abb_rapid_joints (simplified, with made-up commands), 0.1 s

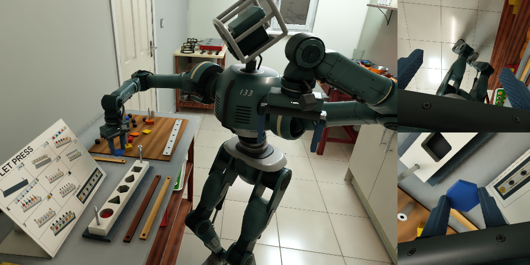R joints 76 64 -78 105 -96 91 -59, 441 -321 131, 0 1 -100, 99 16 0, 41. L joints 157 66 -120 104 -57 115 -111, 336 351 424, 0 0 -100, 50 -86 0, 110. Torso joints 393. Base. Camera 874 622 740, -61 -64 -47, -74 68 3
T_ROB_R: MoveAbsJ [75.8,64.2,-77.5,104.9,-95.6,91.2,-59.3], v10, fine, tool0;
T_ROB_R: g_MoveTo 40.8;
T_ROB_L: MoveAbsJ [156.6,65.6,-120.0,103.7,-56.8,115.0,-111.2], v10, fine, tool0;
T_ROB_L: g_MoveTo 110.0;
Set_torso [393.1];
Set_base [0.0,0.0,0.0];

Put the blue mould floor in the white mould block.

T_ROB_R: MoveAbsJ [76.2,55.3,-77.6,101.5,-97.0,92.1,-53.0], v400, fine, tool0;
T_ROB_R: g_MoveTo 30.9;
Set_base [-0.1,0.0,0.0];
